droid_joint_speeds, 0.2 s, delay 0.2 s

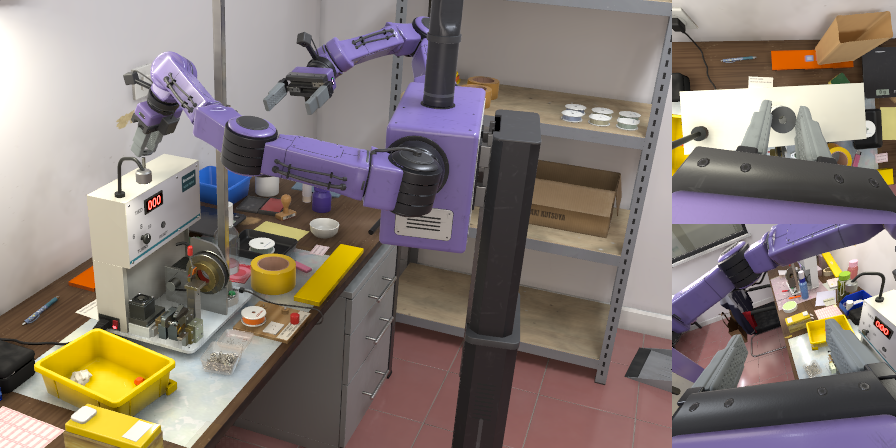R joints 158 70 45 143 -21 -21 154, 363 -33 528, 26 92 -30, 95 -30 -10, 94. L joints 99 11 93 61 57 86 3, 684 -2 409, 45 -19 -87, -39 -92 0, 30. Torso joints 795. Base. Camera -54 1572 1007, 17 -89 -41, -98 -20 4

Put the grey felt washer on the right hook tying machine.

[-0.01, 0.00, 0.01, -0.01, 0.00, 0.00, -0.01, 0.00, 0.00, -0.01, 0.00, -0.01, 0.00, 0.00, -0.01, 1.00, 0.000, 0.000, 0.000, 0.00]
